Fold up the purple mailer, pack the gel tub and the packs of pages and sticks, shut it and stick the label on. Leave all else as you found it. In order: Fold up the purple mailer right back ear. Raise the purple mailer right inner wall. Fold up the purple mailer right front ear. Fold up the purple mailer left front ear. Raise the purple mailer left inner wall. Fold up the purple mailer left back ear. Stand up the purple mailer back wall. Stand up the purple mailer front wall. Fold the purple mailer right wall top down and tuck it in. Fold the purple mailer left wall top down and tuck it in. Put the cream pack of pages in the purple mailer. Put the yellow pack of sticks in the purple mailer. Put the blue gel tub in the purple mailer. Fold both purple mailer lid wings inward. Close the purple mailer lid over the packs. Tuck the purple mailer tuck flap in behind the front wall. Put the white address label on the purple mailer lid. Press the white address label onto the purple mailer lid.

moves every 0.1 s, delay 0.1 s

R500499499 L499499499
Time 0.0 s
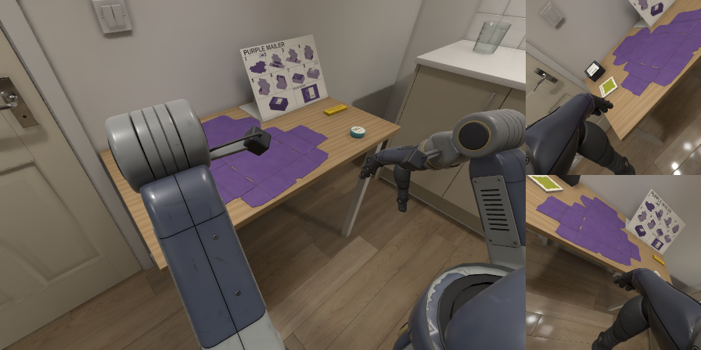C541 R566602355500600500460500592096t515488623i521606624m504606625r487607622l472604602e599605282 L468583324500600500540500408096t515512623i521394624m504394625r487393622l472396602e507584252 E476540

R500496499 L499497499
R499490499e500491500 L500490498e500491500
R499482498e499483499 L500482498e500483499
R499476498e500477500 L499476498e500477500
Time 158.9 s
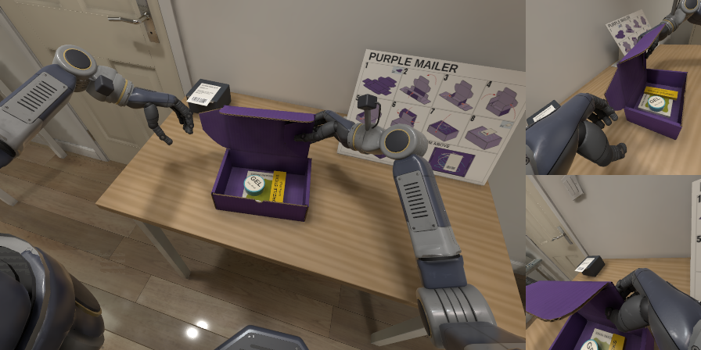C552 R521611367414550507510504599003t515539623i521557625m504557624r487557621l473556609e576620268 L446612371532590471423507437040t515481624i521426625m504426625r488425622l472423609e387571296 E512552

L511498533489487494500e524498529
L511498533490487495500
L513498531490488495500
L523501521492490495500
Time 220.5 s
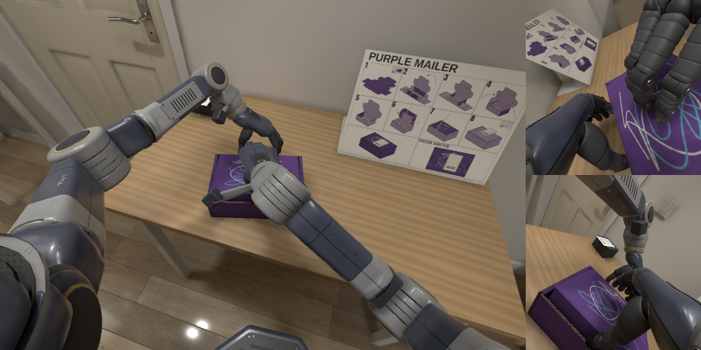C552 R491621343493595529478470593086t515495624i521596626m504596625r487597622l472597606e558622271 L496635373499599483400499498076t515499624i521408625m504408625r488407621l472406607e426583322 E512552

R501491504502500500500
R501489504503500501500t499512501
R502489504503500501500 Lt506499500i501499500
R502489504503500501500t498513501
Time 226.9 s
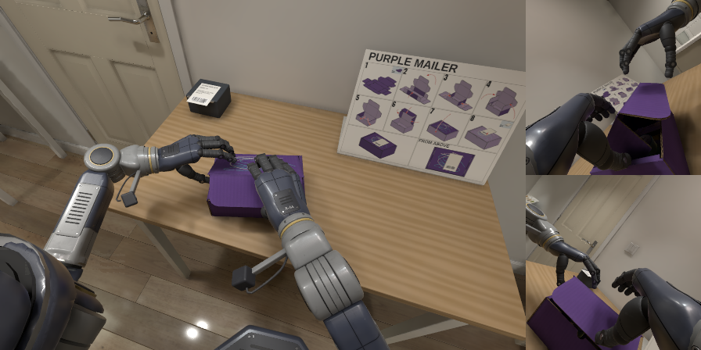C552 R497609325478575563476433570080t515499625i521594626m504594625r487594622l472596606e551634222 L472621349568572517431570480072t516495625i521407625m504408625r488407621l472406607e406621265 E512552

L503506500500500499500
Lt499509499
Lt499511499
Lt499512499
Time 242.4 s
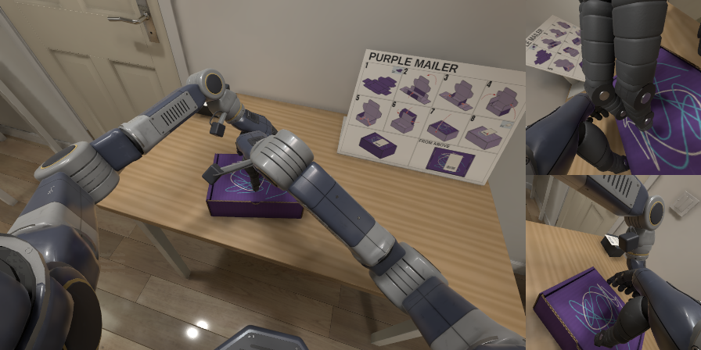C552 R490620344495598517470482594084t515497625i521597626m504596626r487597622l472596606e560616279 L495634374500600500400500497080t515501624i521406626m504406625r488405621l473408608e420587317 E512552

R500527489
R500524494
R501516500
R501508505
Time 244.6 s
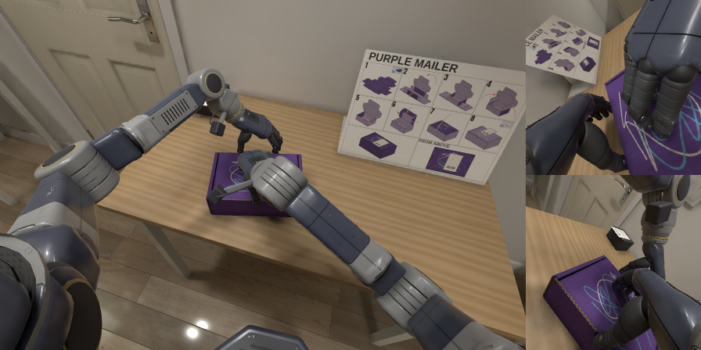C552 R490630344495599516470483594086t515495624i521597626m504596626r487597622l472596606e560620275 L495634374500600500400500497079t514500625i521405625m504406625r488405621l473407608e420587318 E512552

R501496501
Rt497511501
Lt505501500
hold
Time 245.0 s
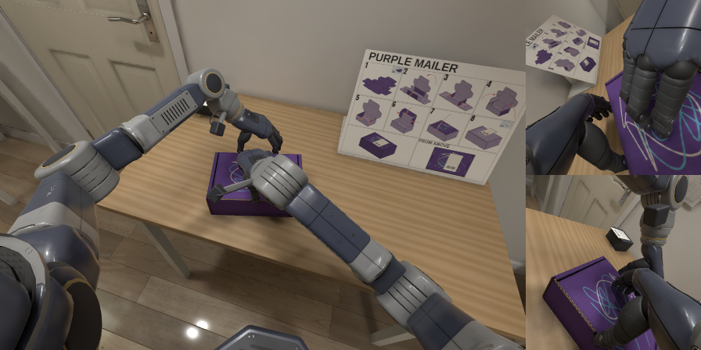C552 R490629344495599516470483594084t515497624i521597626m504596626r487597622l472596606e560619275 L495634374500600500400500497079t514500624i521405625m504406625r488405621l473407608e420587318 E512552

hold
R501499497 Li501501500
R500499493501501501500
R500501493t498509500 Lt505500500i501501500
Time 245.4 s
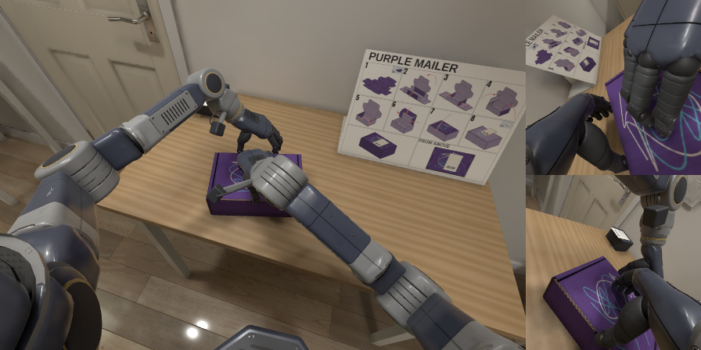C552 R490629343495598517470483594081t514500625i521597626m504596626r487597622l472596606e560620274 L495634374500600500400500497080t515501624i521406625m504406625r488405621l473407608e420587318 E512552

R500502495500500500500
R501503498t500504500
R501503501
R501502503t501501501
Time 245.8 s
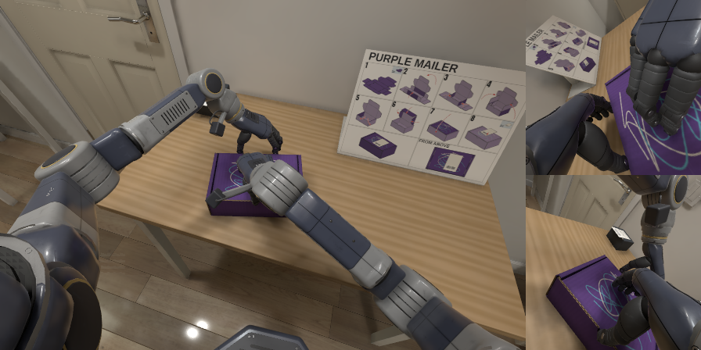C552 R490630342495599516470483594079t513502624i521597626m504596626r487597622l472596606e560621273 L495634374500600500400500498080t516501624i522406625m504406625r488405621l473407608e420587318 E512552

R501500505t501501501
R501501506t501502501
R501501506t500503501 Lt503499500
R501501504 Li500499500
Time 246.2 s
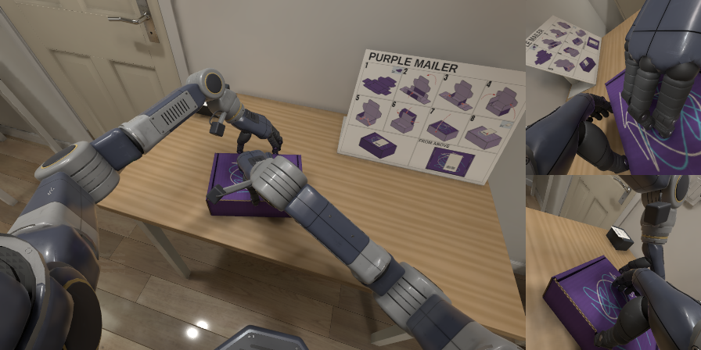C552 R490630344495599516470483594085t515496624i521597626m504596626r487597622l472596606e560620275 L495634374500600500400500498080t516501624i522406625m504406625r488405621l473407608e420587318 E512552

Rt499507501
hold
Rt499509501 Lt503500500
Rt498510501
R501501502t498511501
R501501503
R501500504t498512502 Lt503500501
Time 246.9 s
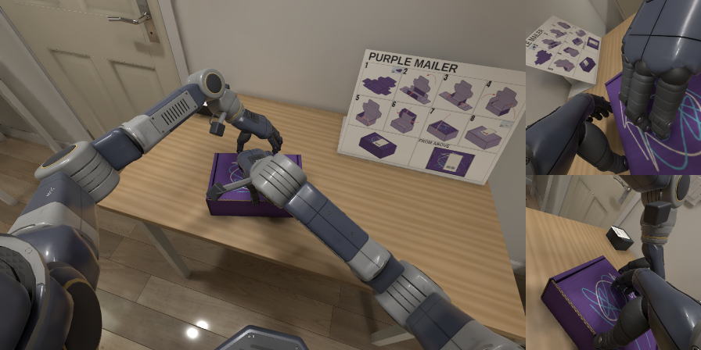C552 R490630345495599515470484594088t516493623i521597626m504596626r487597622l472596606e560619276 L495634374500600500400500498080t515501624i521406625m504406625r488405621l473407608e420587318 E512552

R502500504t498513502
R502500503t498515502
Lt503499500
R501499502t497517502
R501498502t497517502 Lt504499500
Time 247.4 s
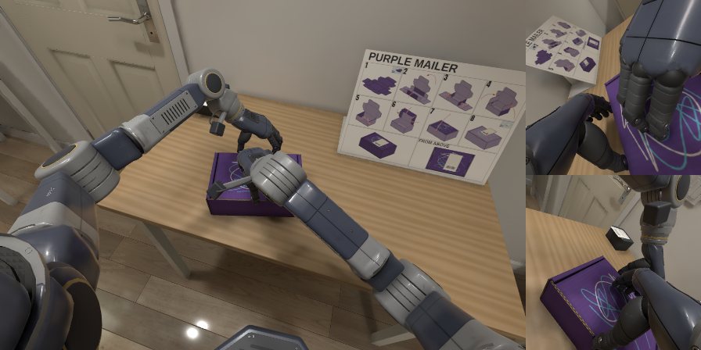C552 R490629346495599515470484594088t516493624i521597626m504596626r487597622l472596606e560619276 L495634374500600500400500497080t514501625i521406625m504406625r488405621l473407608e420587318 E512552

Rt497518502
R502498502
R502498502t497518501 Lt505500500
R501497502t496518501 Li501501500
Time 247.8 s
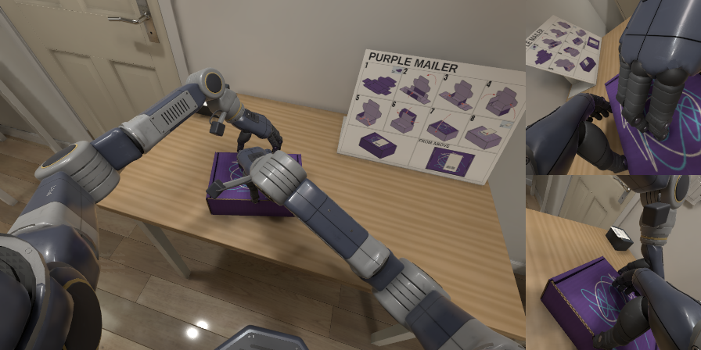C552 R490629346495599515470484594086t516495624i521597626m504596626r487597622l472596606e560619276 L495634374500600500400500497080t514500624i521405625m504406625r488405621l473407608e420587318 E512552

R501498501
R501497502
Lt506500500
Rt497513501
hold
Rt497512501
Li502500500
R501497499 Lt507500501
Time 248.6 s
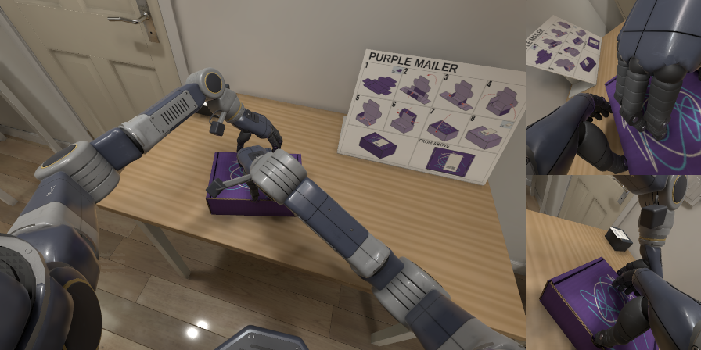C552 R490628346495599515471484594082t515499625i521597626m504596626r487597622l472596606e560618276 L495634374500600500400500497079t514501624i520406625m504406625r488405621l473407608e420587318 E512552

R501497496
R500497494t498511501
R500498492 Li501499500
R500499489t499507500 Lt505499500
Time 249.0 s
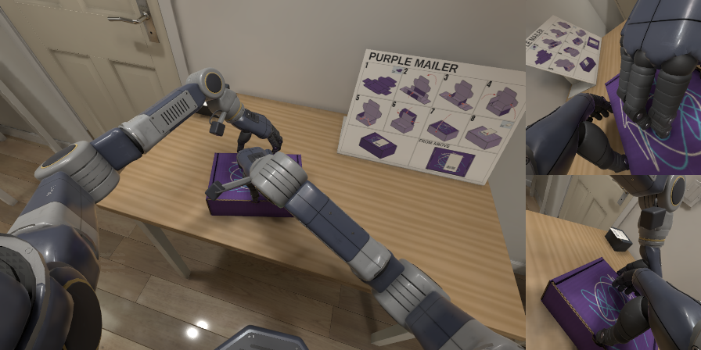C552 R490628344495599516471483594079t513502625i521597626m504596626r487597622l472596606e560619276 L495634374500600500400500498080t516501625i522406625m504406625r488405621l473406608e420587318 E512552

R501501487t500505500
R501503488t501500500 Lt503499500i499500500
R500505491t502495500e503503495 Lt501499500
R500505495t502492500e503501497 Lt500499500
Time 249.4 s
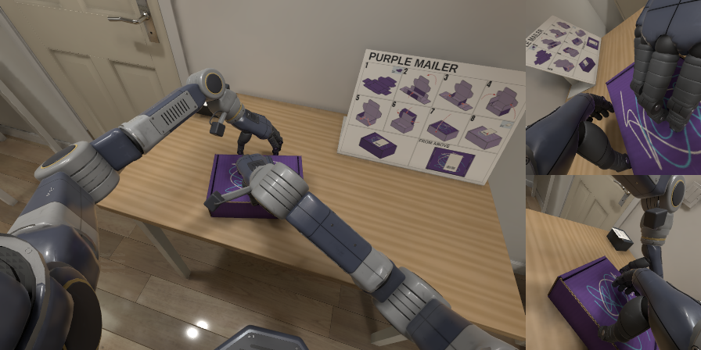C552 R490629340495598516470483594074t513507625i521597626m504596626r487597622l472596606e560621273 L495634374500600500400500498080t519501625i522405625m504406625r488405621l473406608e420587318 E512552

R500503498t501492499 Lt499499500
Rt501494499 Lt498500500
R501500499 Lt497500500
R501500499
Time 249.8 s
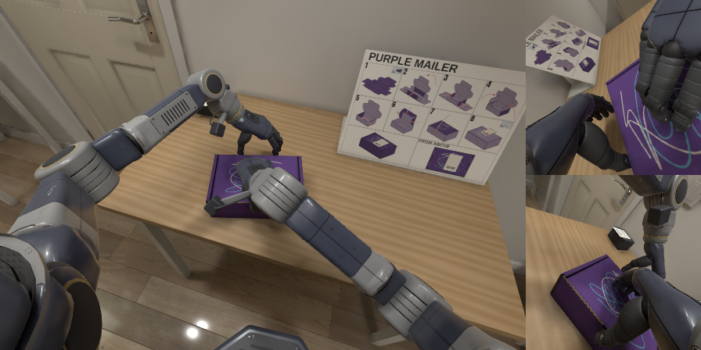C552 R490630339495598516470483594084t515498624i521597626m504596626r487597622l472596606e561622272 L495635374500600500400500497079t516500625i521406625m504406625r488405621l473406607e420587318 E512552

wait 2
R501499501501500500500
R501499504502499500500
R501499506503499500500
R501499507
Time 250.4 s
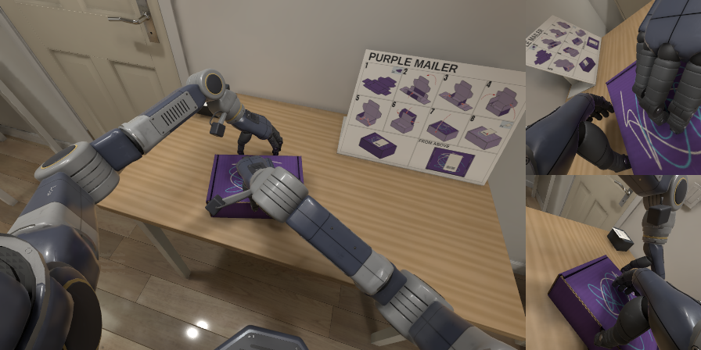C552 R490630341495598518470481593084t515497624i521597626m504596626r487597622l472596606e561622272 L495635374500600500400500497079t516500625i521406625m504406625r488405621l473406607e420587318 E512552

R501499507501500500500
R501499507501500500500
R501499507
R501499506t499504501 Lt500501500
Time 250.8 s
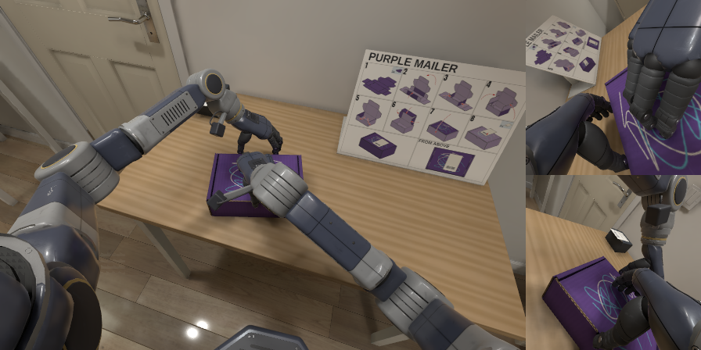C552 R490630344495598520470480593088t516493624i521597626m504596626r487597622l472596606e561621273 L495635374500600500400500497079t515500625i521406625m504406625r488405621l473406607e420587318 E512552

R501499505t498506501
R501499504t497508502
Rt497510502
Rt496512502
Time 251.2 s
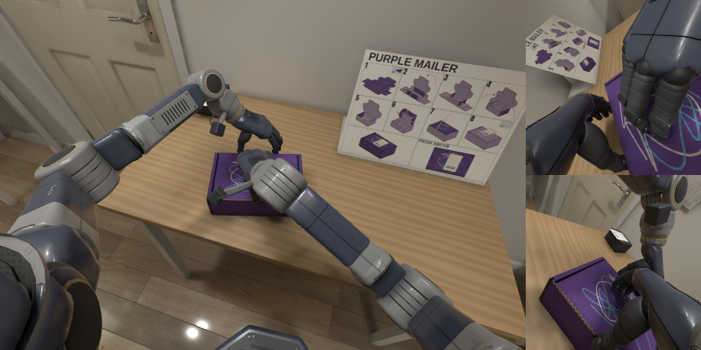C552 R490630346495598519470480593091t517490623i521597626m504596626r487597622l472596606e561620274 L495634374500600500400500497079t513500625i520406625m504406625r488405621l473406607e420587318 E512552

Rt496514502 Lt503501499
Rt496515502 Li502501500
Rt495515502
Rt495516502 Lt504502500
Rt495516501 Lt505502500
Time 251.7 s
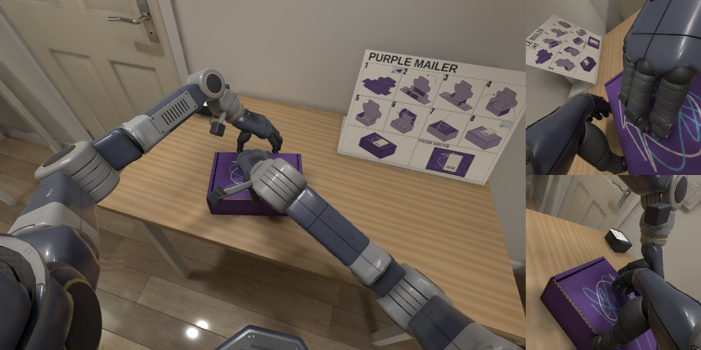C552 R490630346495598519470480593088t516493624i521597626m504596626r487597622l472596606e561620274 L495634374500600500400500497079t513500624i520406625m504406625r488405621l473406607e420587318 E512552

R502499501502500500500t495517501 Li503500501
R502498501505500500500t495517501 Lt506502501
R502496501508500500500t495518501
R502496500510500500500t494518501 Lt507502500i504500500
R502495500511500500500t494519501 Lt507501500
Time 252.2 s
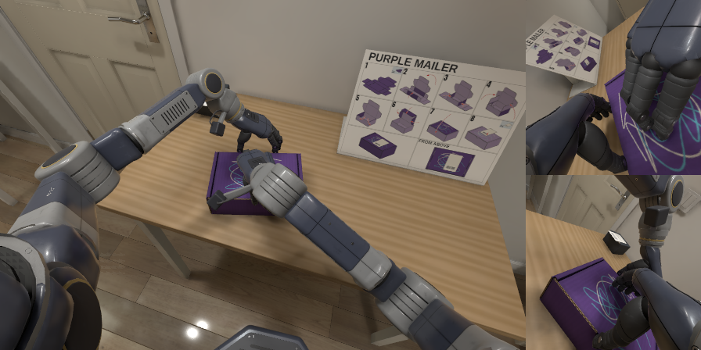C552 R490629345495597524470475592087t516494624i521597626m504596626r487597622l472596606e561621272 L495634375500600500400500497080t513501624i520406626m504406625r488405621l472406607e420587318 E512552

R502495500511500499500
R502495500511500499500 Lt508501500
R502495500511500500500t494520502 Li503501500
R502495500510500500500
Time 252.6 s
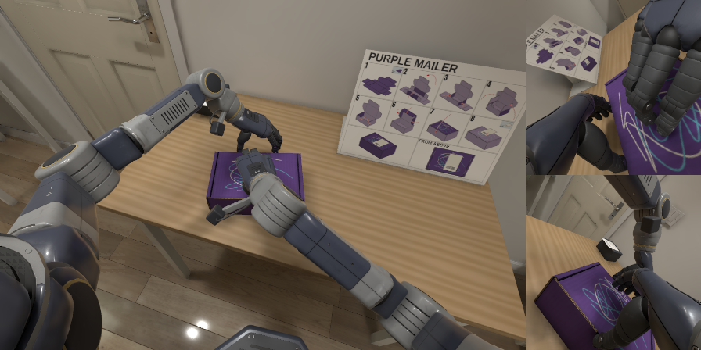C552 R490628344496592539470462587086t516495624i521597626m504596626r487597622l472596606e562625265 L495634375500600500400500497080t513500624i521405625m504406625r488405621l472406607e420587318 E512552

R502495500509500500500t494521502 Lt509502500
R502495501509500500500t493521501e504504492
R502495501508500500500t493522501
R503495501506500499500t494522501 Lt509501500
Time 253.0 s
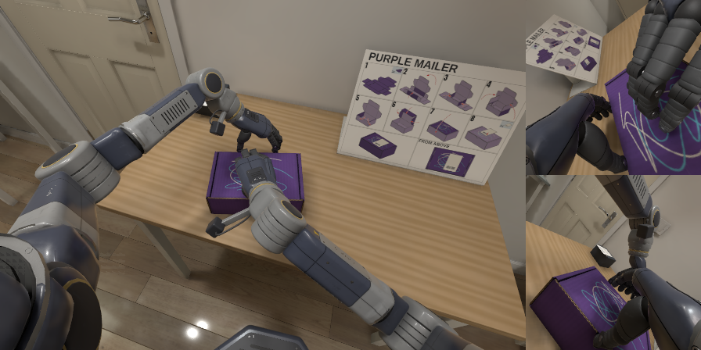C552 R489626344496588548470453583086t515495624i521597626m504596626r487597622l472596606e562627262 L495634375500600501400500497080t514501624i521406625m504406625r488405621l472406607e420587318 E512552

Lt510501500
R503497503t494522501
hold
hold
